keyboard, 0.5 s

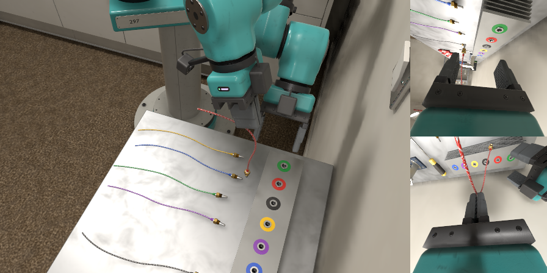R 72 456 366, 27 91 -31, 43 17 89, 1. L 149 597 427, -23 74 -63, 94 0 -34, 71. Camera 739, 0 81 59, 100 -1 0

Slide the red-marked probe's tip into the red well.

R> d19 f1 w25 i4 q4 j1 z2
